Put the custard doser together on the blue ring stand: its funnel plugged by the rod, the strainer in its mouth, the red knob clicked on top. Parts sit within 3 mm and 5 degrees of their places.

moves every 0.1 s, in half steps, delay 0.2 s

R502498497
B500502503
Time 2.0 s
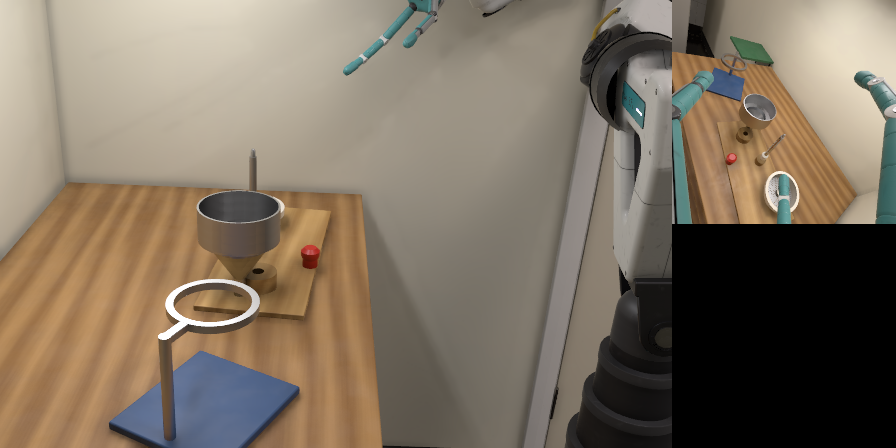C525 R515557564434534433428497569175t500404700i583548700m417548700e649502603

B499506512
B499513525
B498519537
B497525548
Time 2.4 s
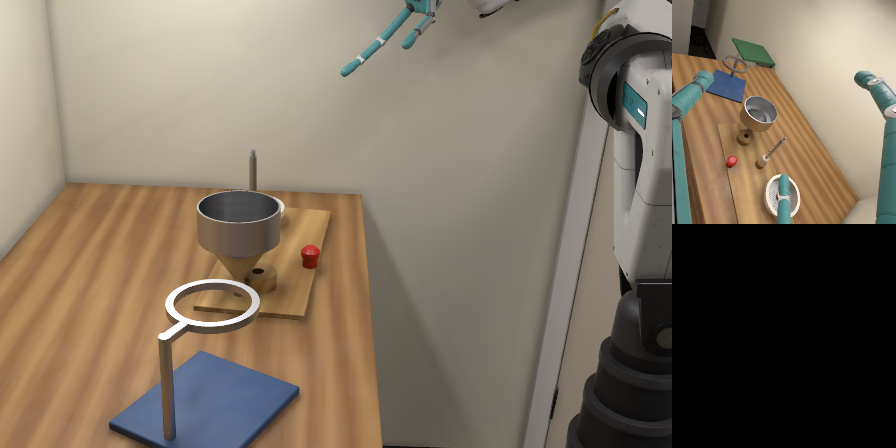C525 R513557560436533431426497568175t500404700i583548700m417548700e648502602

B496530558
B495534566
B495537572
B494538576
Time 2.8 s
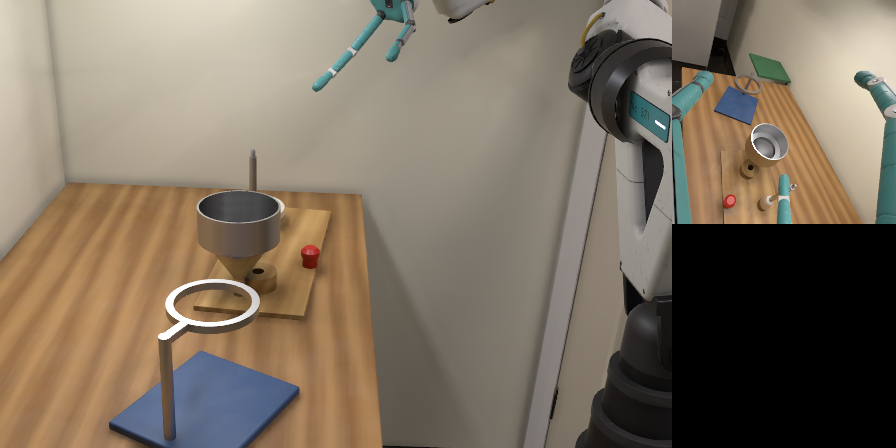C525 R504557531447534422417497556175t500404700i583548700m417548700e631501595

B494539578
B494539578
B494538576
B494536572
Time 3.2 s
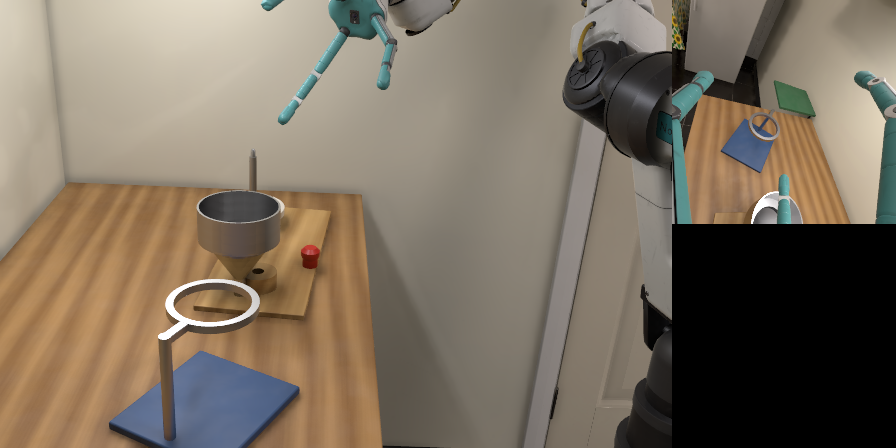C525 R497557487466534412407497535175t500404700i583548700m417548700e608501578

B495533565
B497529557
B497524547
B498518536
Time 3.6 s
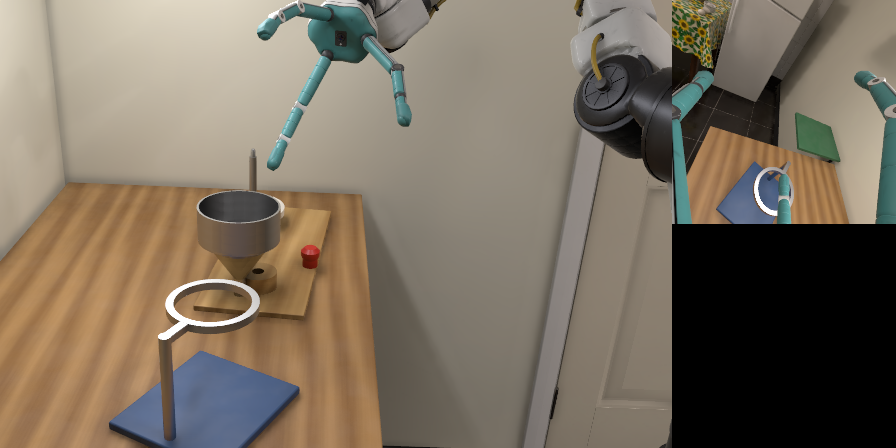C525 R500557446484534407401497516175t500404700i583548700m417548700e590501558

B499512524
B500506511
hold
hold
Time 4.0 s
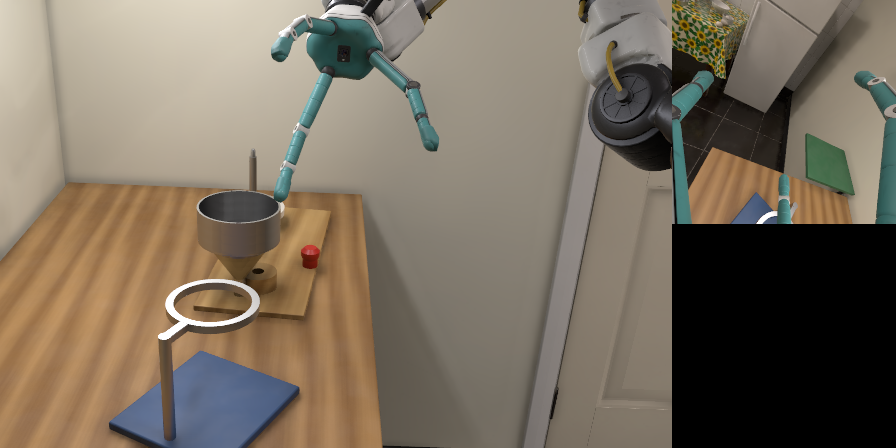C525 R505557428493534406400497506175t500404700i583548700m417548700e581502545

hold
hold
hold
hold
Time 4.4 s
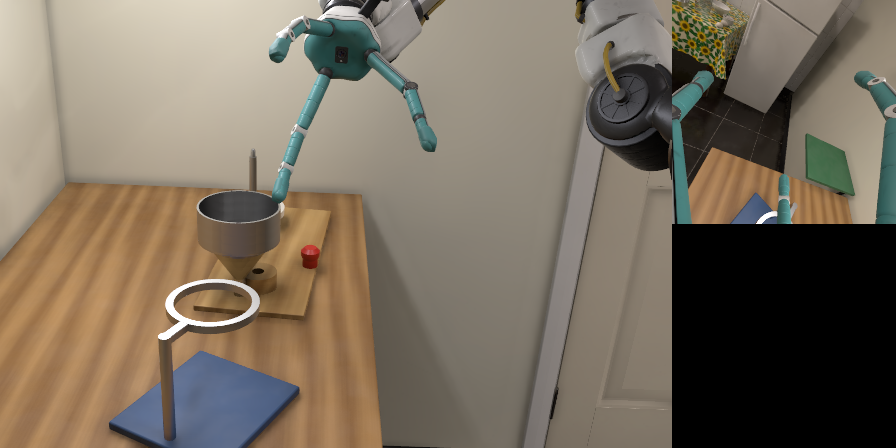C525 R504557429493533406400497506175t500404700i583548700m417548700e581502545

hold
hold
R498498513505496503500t500501500i499499500m501499500
R492498526509490508500t500507500i494497500m506497500
R483500542514484515500t500512500i490494500m510494500
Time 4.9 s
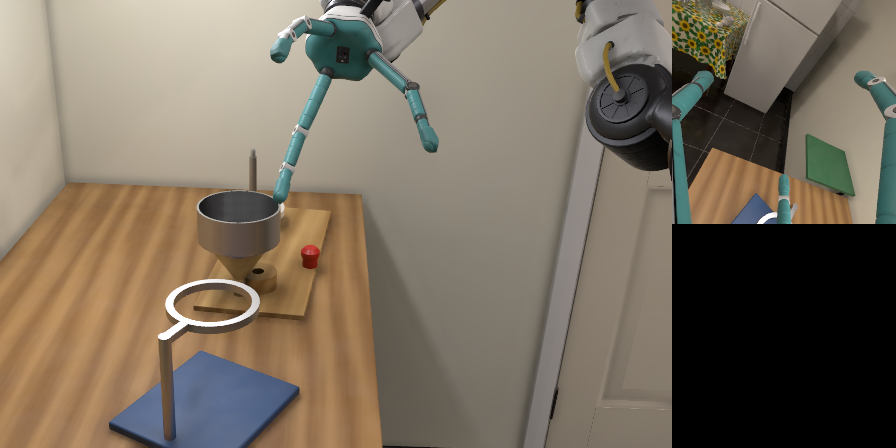C525 R504557428493534406400497506175t500404700i583548700m417548700e581502545

R479504549518478517500t500508500i494497500m506497500
R477508555521472519500t500509502i488493503m512493503
R476510556524470521500t500501500i499500500m501500500
R478514553526470523500t500504501i495497501m505497501
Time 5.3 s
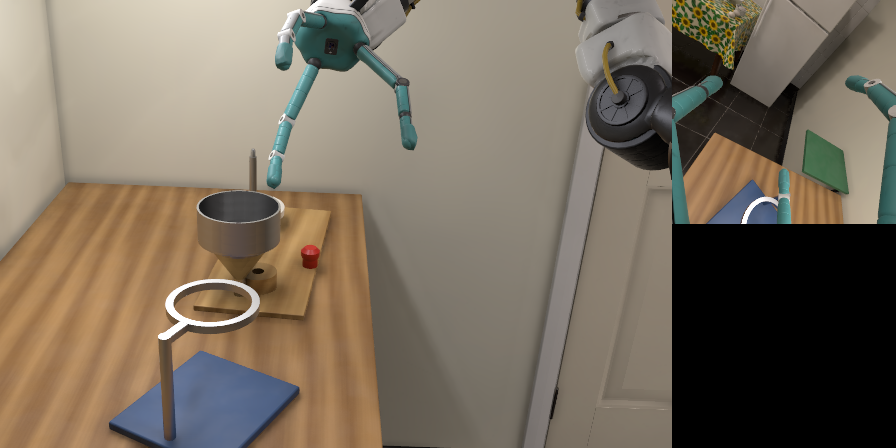C525 R502558434498540408401490498158t500415700i574543700m426543700e580498542

R481514552526470523500t500516502i481489502m519489502
R482516548526468523500t500499499i501500499m499500499
R482516548526468523500t500507500i492495500m508495500
R481518545525468524500t500491498i512507497m488507497e462514498
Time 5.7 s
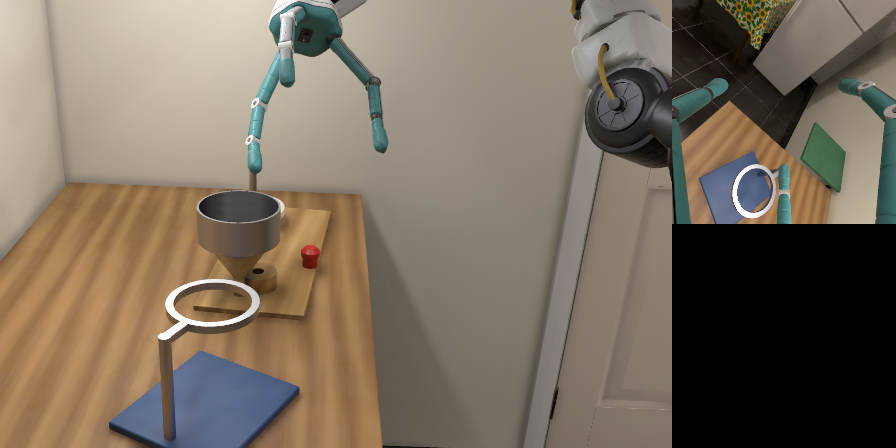C525 R498561445508553416405479478134t500425702i563536702m437536702e575495537

R484518545525470524500e467522506
R484518545525470524500e467516502
R482518544527470524500e471502490
R483518542527470524500e471502490
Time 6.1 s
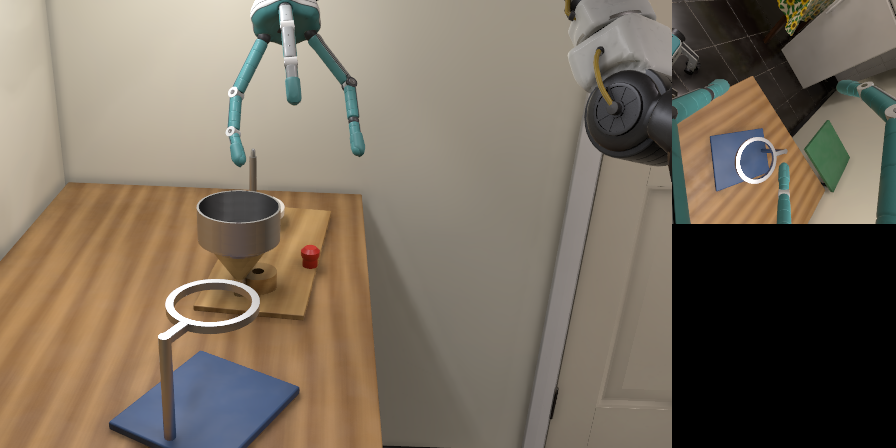C525 R495566454514567427415471457146t500420700i568539700m432539700e569496536

R484520540526470523500e472516502
R486522541526470523500e476518503
R486522541526470523500
R486522541526470525500
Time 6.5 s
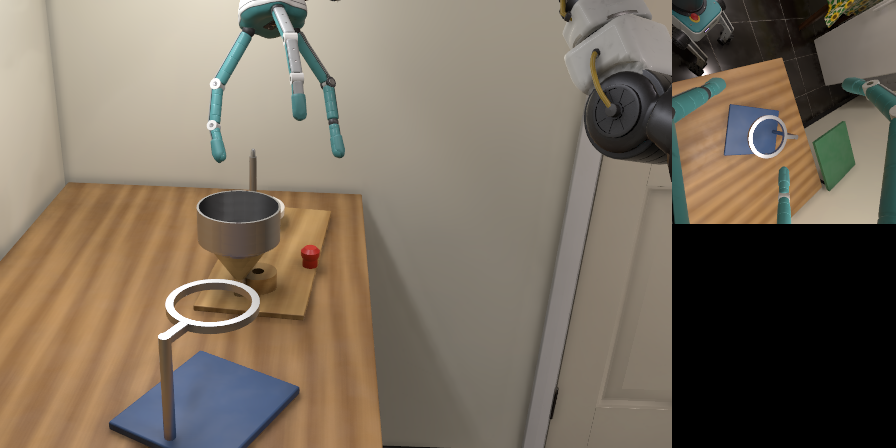C525 R491570462516579441429468437151t500418700i571541700m429541700e565496535

R486522541526468525500
R488522543525468524500e491500496
R488524543526470523500e488516511
R488526543526470523500e491518513
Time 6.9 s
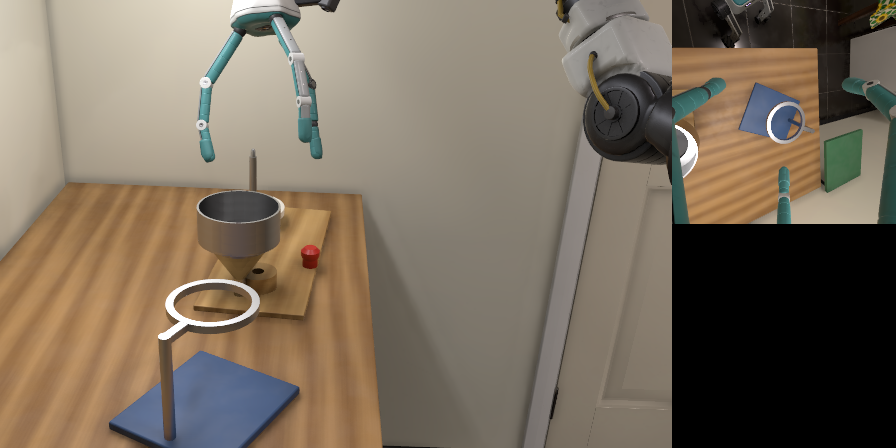C525 R488575471513589457447469421151t500418700i571541700m429541700e563497533

R487526544527470524500e496510509
R487526544527470524500e502500501
R487526544526470525500e504498501
R485526546525470524500
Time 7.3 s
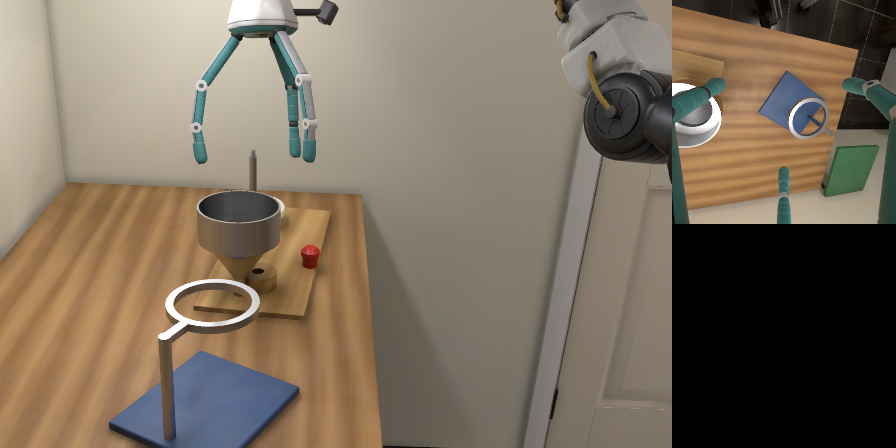C525 R485581480507596473467476409151t500418700i571541700m429541700e563498535

R486528549525470524500
R486530551526470523500
R484532555527470524500
R485532557527470524500
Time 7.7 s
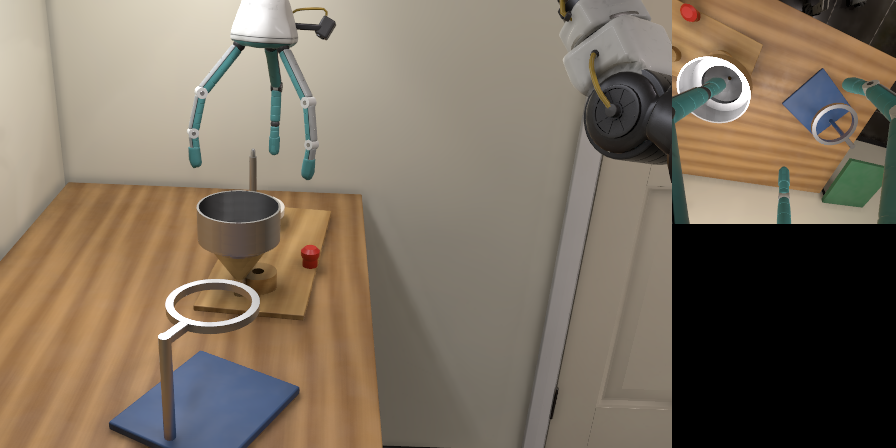C525 R481586489496599488487487402151t500418700i571541700m429541700e565497535

R482532561525470524500
R484530559522472520500
R485528557519476518500
R487522547515484513500
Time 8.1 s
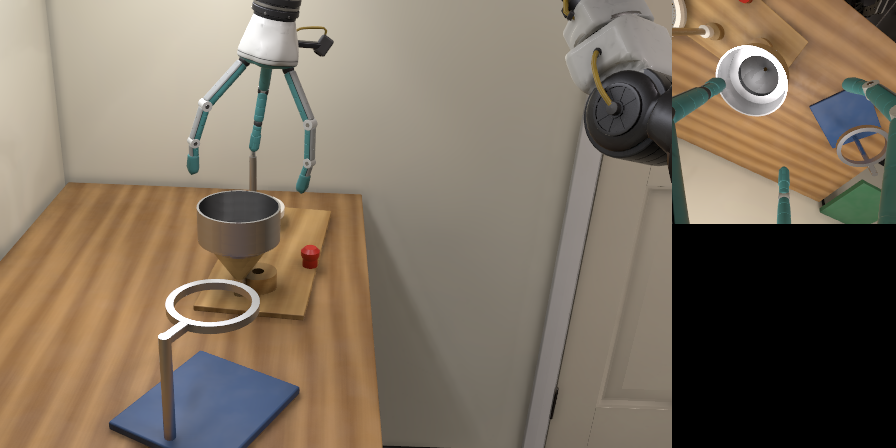C525 R477592500483599502506503400151t500418700i571541700m429541700e568497536

R489516536510488510500
R495508521507494507500
R499502509
hold
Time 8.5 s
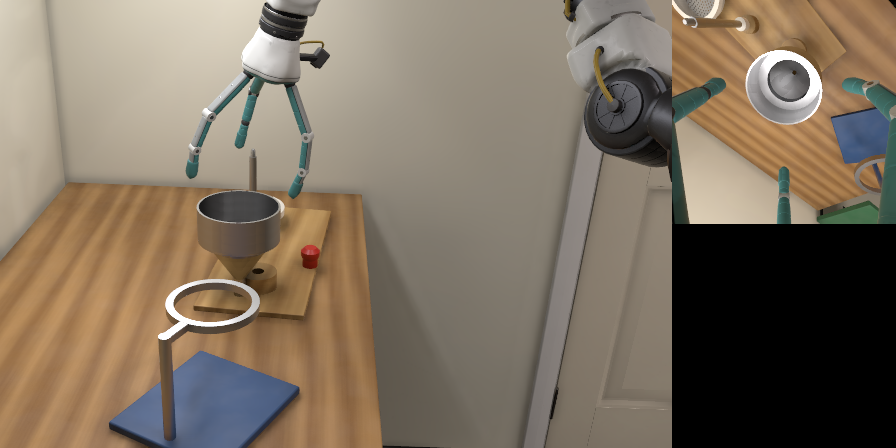C525 R473597509474596508517513402151t500418700i571541700m429541700e570498538

R503496499500500500500
hold
hold
R501506506500502500500
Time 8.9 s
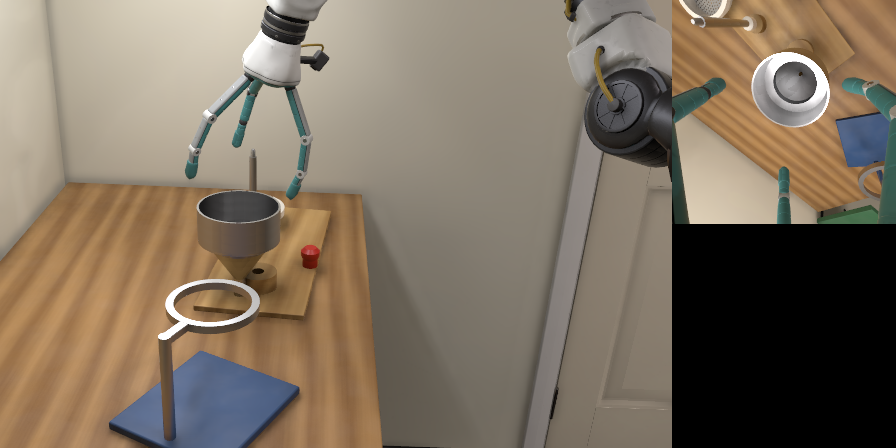C525 R472597511472596509518515403151t500418700i571541700m429541700e571498538

R499518512
R499536512
R500552507t500502500i498499500m502499500
R503562502t500503500i495497501m505497501
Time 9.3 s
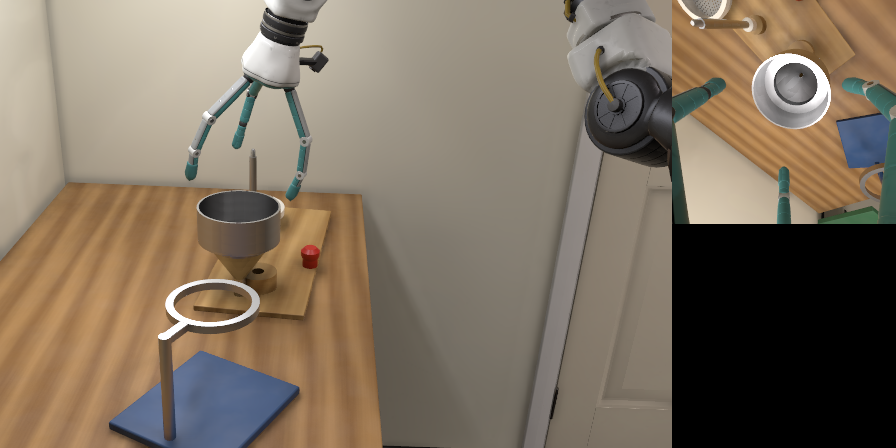C525 R472599512472596509518515403151t500418700i571541700m429541700e570499539

R503566499t500510501i486492502m514492502
R503558499t500501500i498499500m502499500
R503548499t500497499i505503499m495503499
R503536499
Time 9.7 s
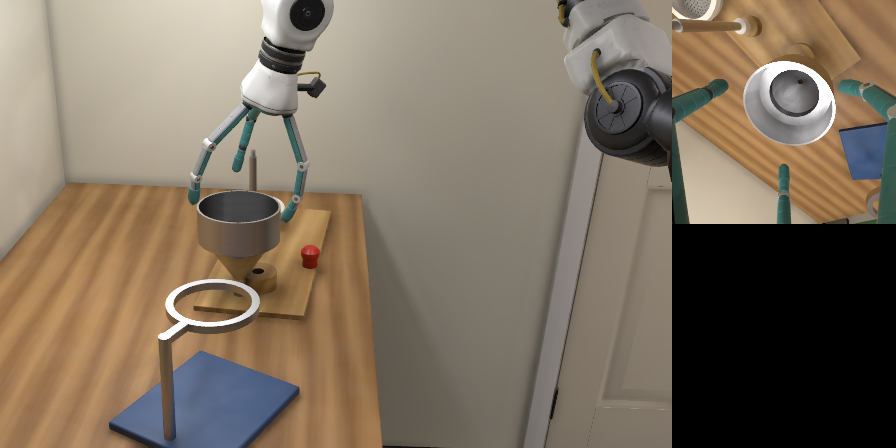C525 R472609513472596509518515403137t500423700i564537701m436537701e566501540

R503524499
R503512499
hold
hold
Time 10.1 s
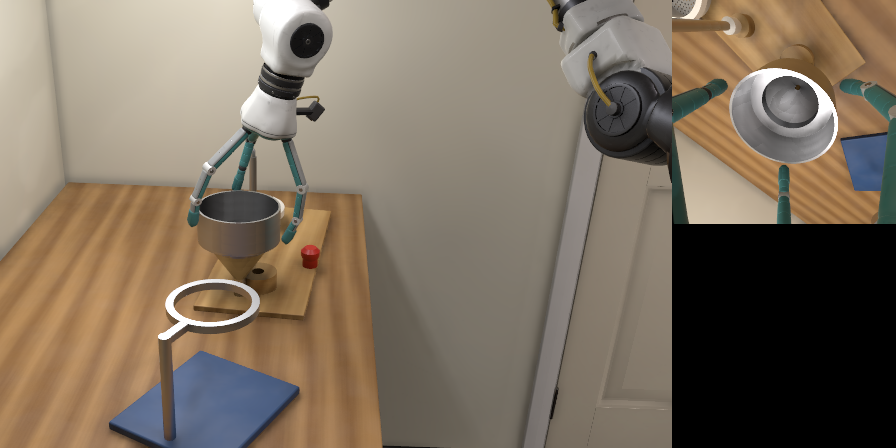C525 R472617513472596509518515403146t500420699i569540700m431540700e563503540

Rt500504501i498499500m502499500
Rt500506501i496498500m504498500
Rt500505500
Rt500503500i496498500m504498500
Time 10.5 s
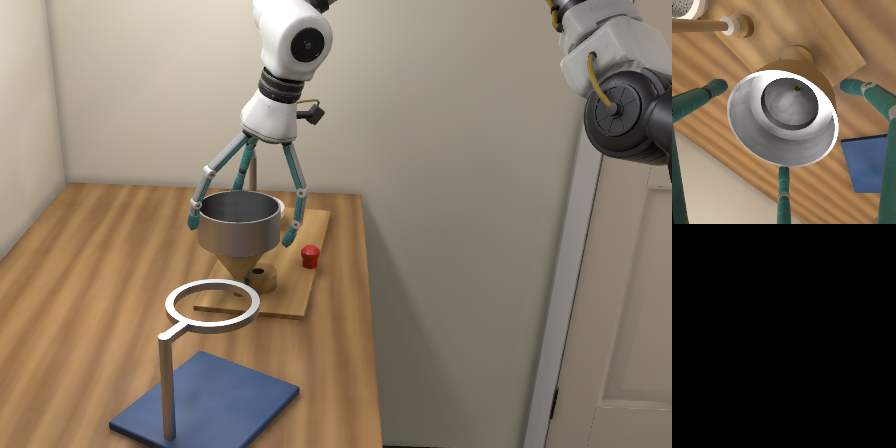C525 R472618513472596509518515403145t500422700i568539700m432539700e563504540

Rt500503500i496498500m504498500
Rt500504500i496498500m504498500
Ri496498500m504498500
Rt500504500i496497500m504498500
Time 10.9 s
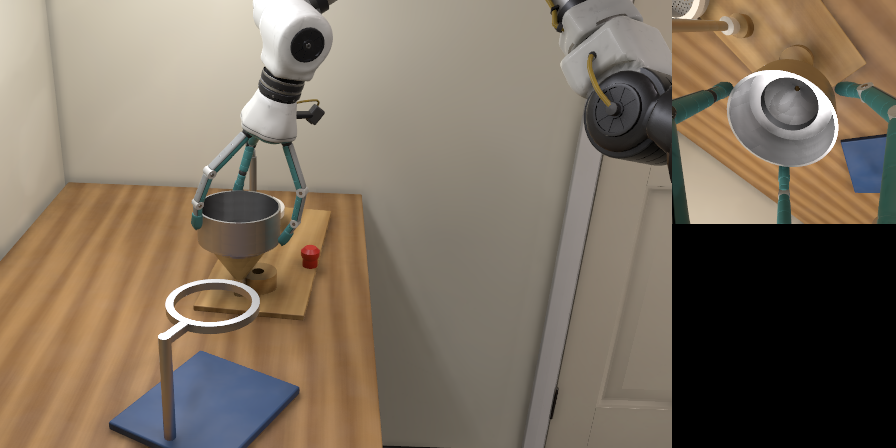C525 R472618513472596509518515403131t500428700i562536700m438536700e563504540

Rt500504500i496497500m504497500
Rt500499500i501500500m504497500
Rt500503500i495497500m504497500
Rt500513501i483490501m515491501
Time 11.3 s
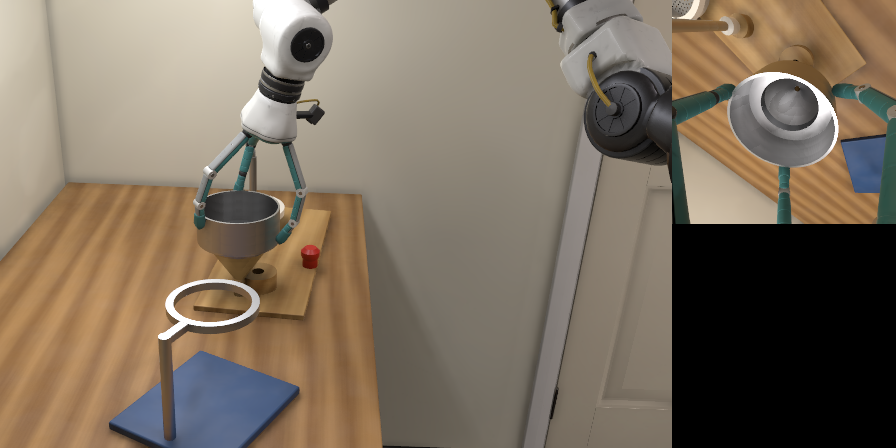C525 R472618513472596509518515403124t500432700i559535699m441534700e563504540

Rt500522500i473484500m524486500
Rt500524499i470482499m528484499
Rt500522500m528483499
Ri470482499m528482499
hold
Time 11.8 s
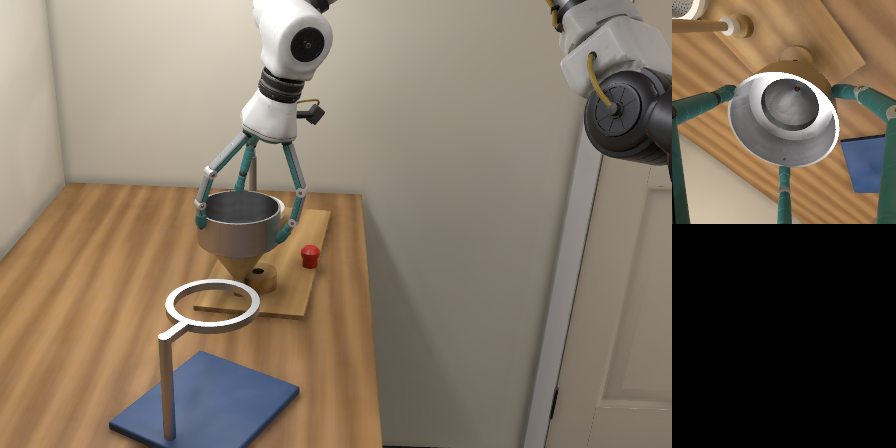C525 R472618513473596509518515403120t500434699i558534699m443534700e563504540

hold
hold
hold
R504494498
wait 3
R504476498
R504452498
R504422498
R505402493500498500500
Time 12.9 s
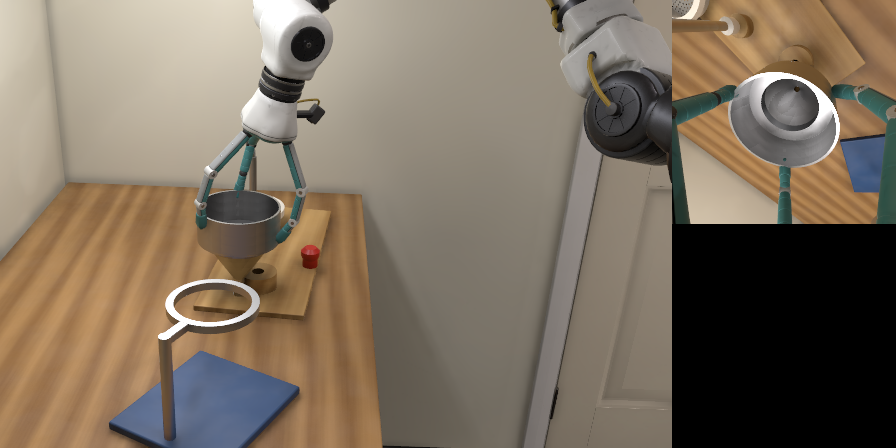C525 R472617513473596509518515403120t500435699i558534700m443534700e563503540

R503396471500488500500
R500398440500478500500i470483499m528481499
R500410412500470500500
R497422398500468500500
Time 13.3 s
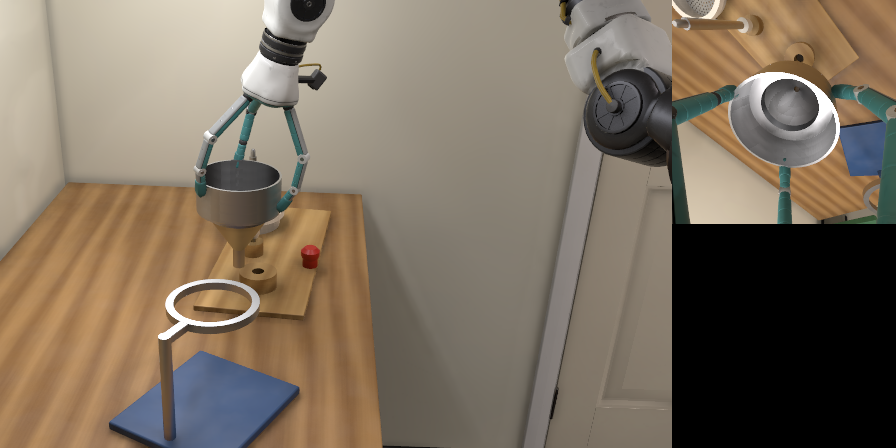C525 R472603511472596509520515403120t500435699i558534700m443534700e569499539

R498432390500468500500
R496438386500470500500
R497444381500472500500
R498448380500472500500e452498472
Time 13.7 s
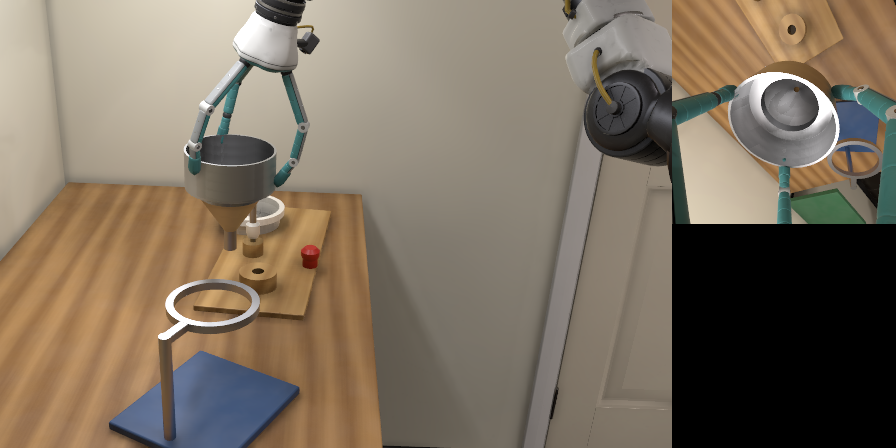C525 R471589495471596504537515408120t500435699i557534700m443534700e568496535

R497456377497472501500e441514479
R498464380497474501500e439514475
R497476391497478501500
R499486407499482502500
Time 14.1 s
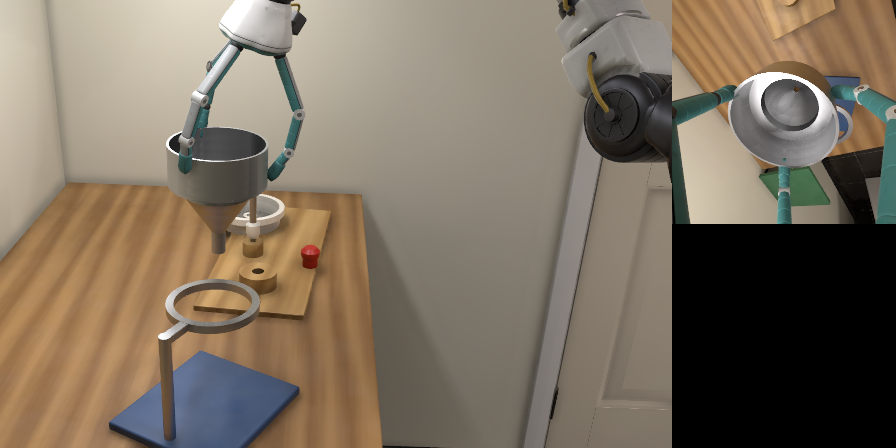C525 R470580473471596500552515416120t500435699i557534700m443534700e560494529

R499494427499488502500
R502498448499492502500e468508483
R502500470m529483499e475514497
hold
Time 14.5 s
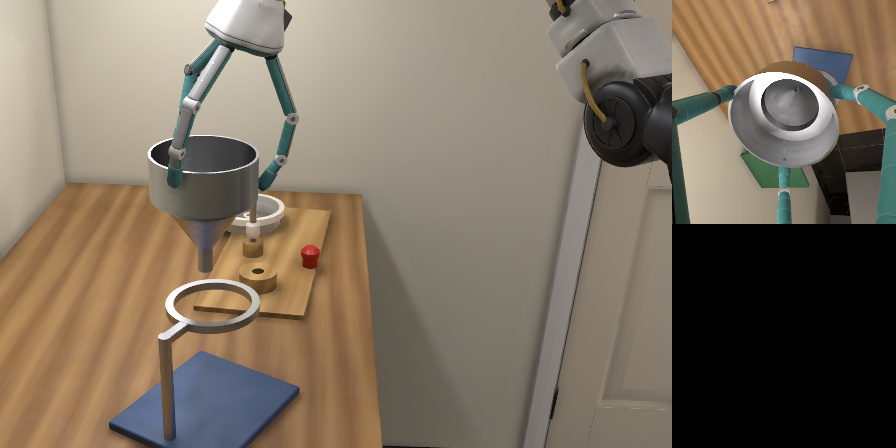C525 R469577456471596496562515423120t500435699i557534700m443534700e552493522

hold
hold
hold
hold
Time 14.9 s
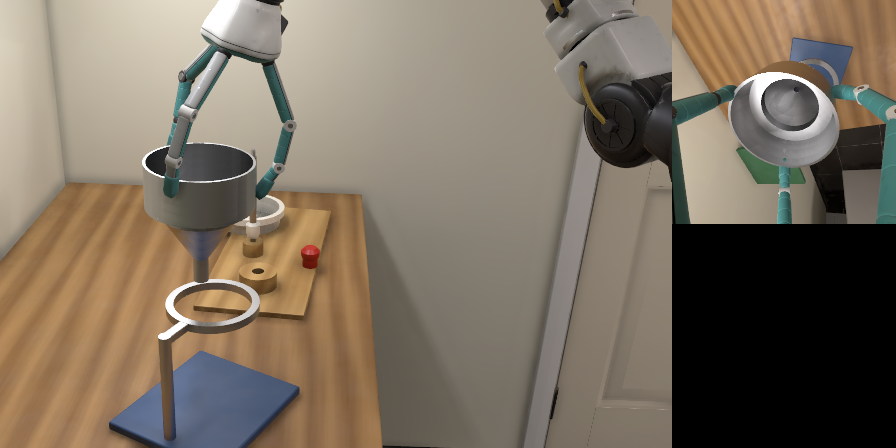C525 R469578452471596495563515424120t500435699i558534700m443534700e550494521

hold
R506494499
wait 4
R510504492
R516512484501500498500
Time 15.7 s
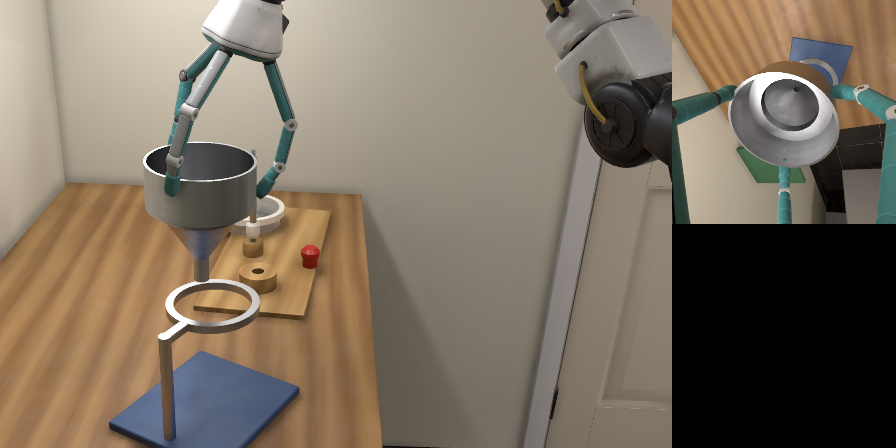C525 R469578452471596495563515424120t500435699i558534700m443534700e550494521

R522528479499500497500
R519542479
R515556486
R510564492498500499500
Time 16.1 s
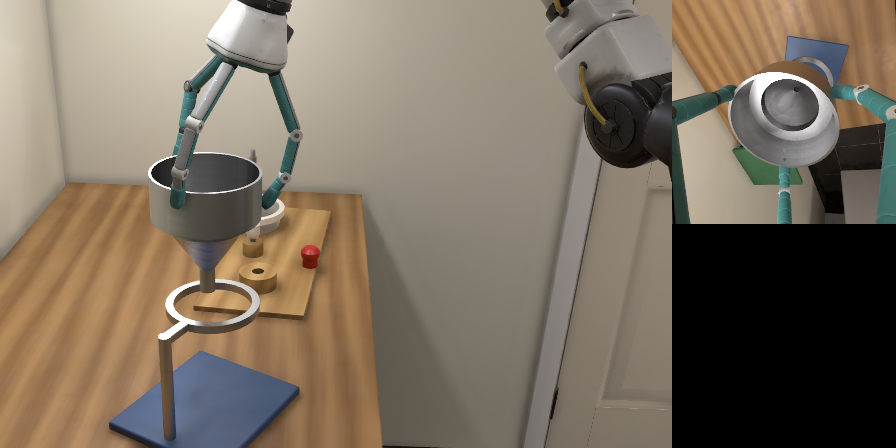C525 R471581449472596495563514424120t500435699i558534700m443534700e549493520

R505566496
R503566499499500497500
R503558499
R503546499
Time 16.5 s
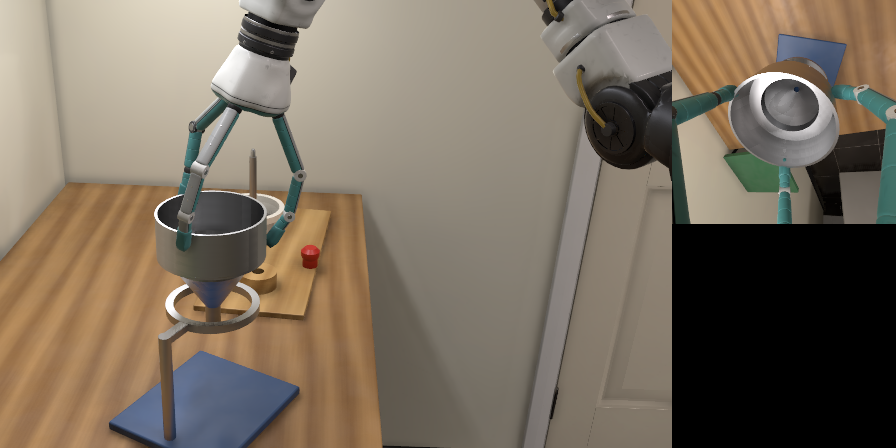C525 R472593448473596494563513424120t500435699i558534700m443534700e546495519

R504532501
R504520501
R504510501i470484499
hold
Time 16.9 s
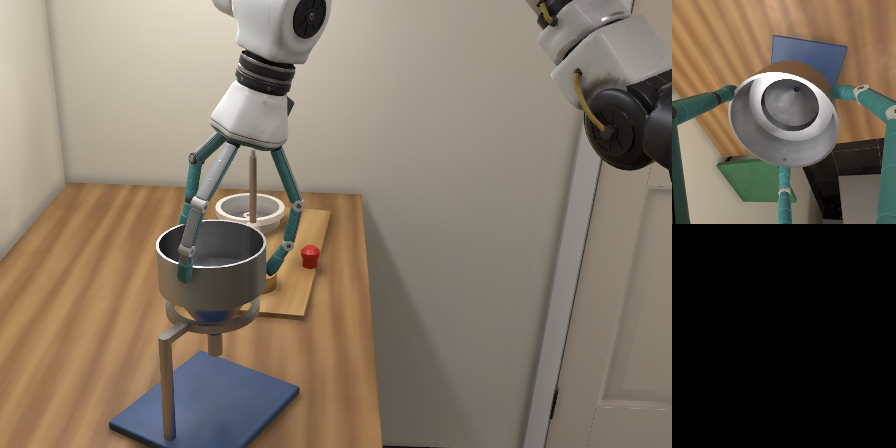C525 R472601448474596494563513424120t500435699i558534700m443534700e543497518

hold
R504496498
hold
hold
R503500499499500502500
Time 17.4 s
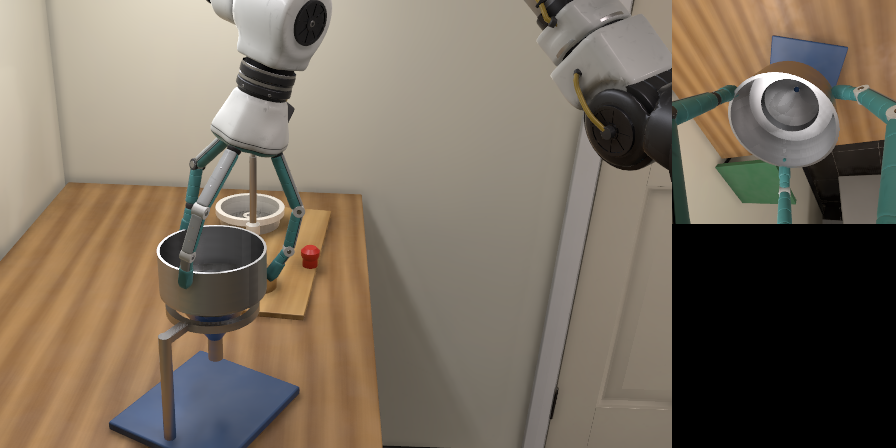C525 R472603448474596494563513424120t500435699i557535700m443534700e542498518

R501504498
R501506498
R502508497
R504508498
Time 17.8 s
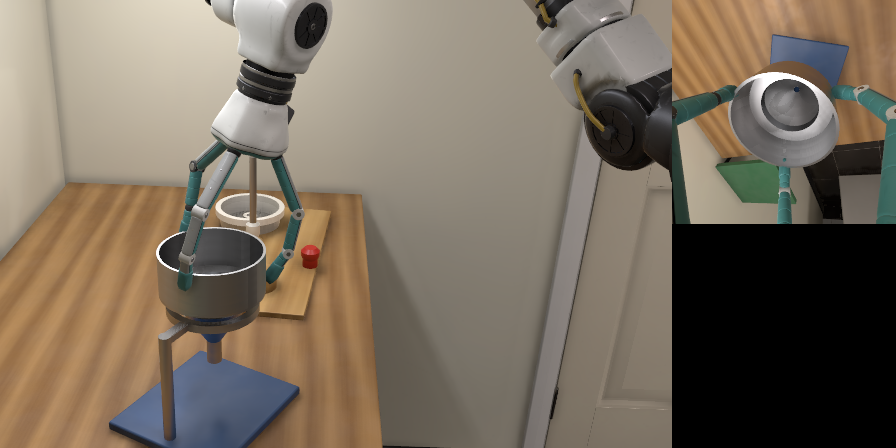C525 R472603448473596494563513424120t500435699i557535700m443534700e542498518

R506508499
R503508499
R503508499
R503506499
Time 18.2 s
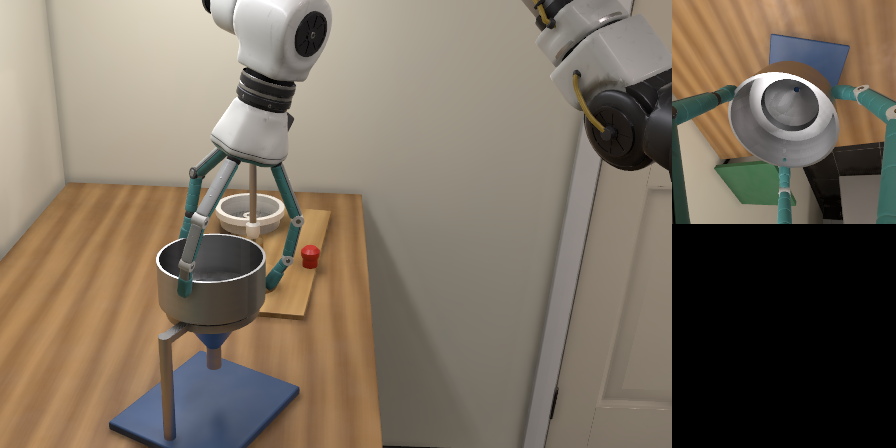C525 R472606448473596494563513424120t500435699i557535700m443534700e541498517

R503504499
hold
hold
R503500499t500515501i478487500m522487500
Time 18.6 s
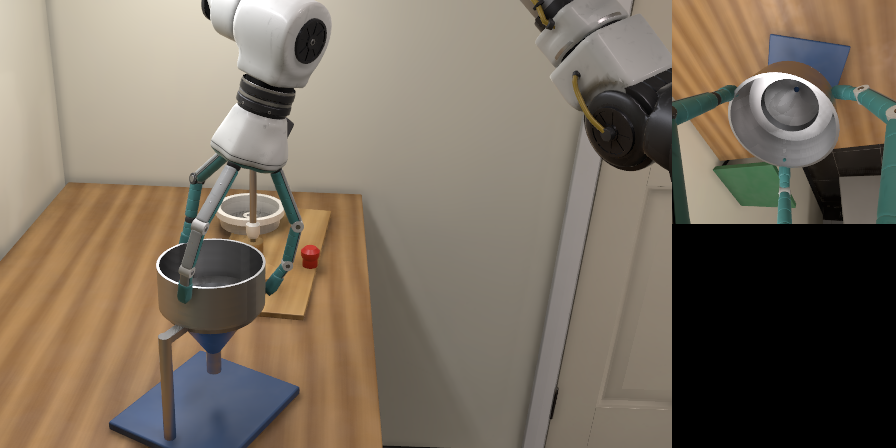C525 R472607448473596494563513424120t500435699i557535700m443534700e540498517

Rt500505500i493496500m508496500
Rt500499500i501500500m499500500
Rt500499500i501501500m499501500
Rt500499500i501501500m499501500
Rt500498500i502501500m499501500
Rt500494500i505502500m496502500
Rt500492500i506503500m493503500
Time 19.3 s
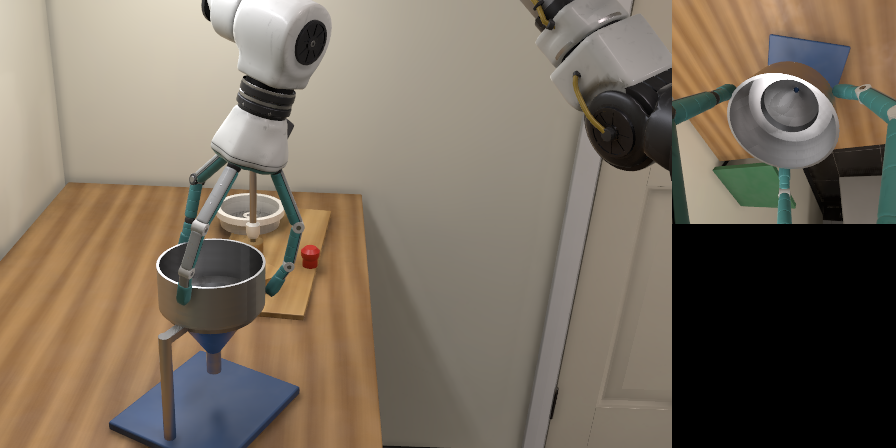C525 R472607448473596494563513424125t500432699i559536699m440536699e540499517

Ri504501500m495502500
hold
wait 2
R503478499
R503456499
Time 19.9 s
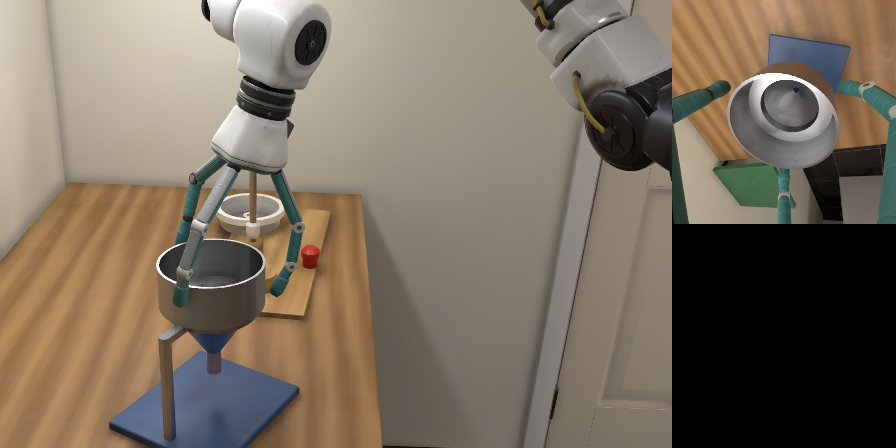C525 R472607448473596494563513424139t500424699i565538700m434538699e540499517

R503426499
R504408501501502503500t500503500i498499500m502498500
R508408510499506512500t500509500i493496500m507495500
R509422526500514522500t500513500i490494500m511494500e552492538
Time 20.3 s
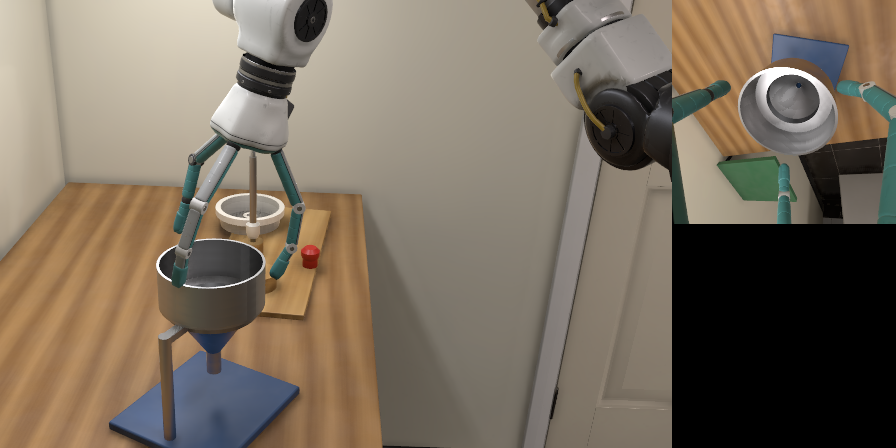C525 R472599448473596494563513424139t500424699i565538700m434538699e543497518

R511444554500522532500t500513500i490494500m511494500e560504558
R512460578501528534500t500513500i490494500m511494500e568510564
R510474602501530530500t500513500i489494500m511494500e567524573
R509482613503532524500t500512500i489494500m511494500e566526567
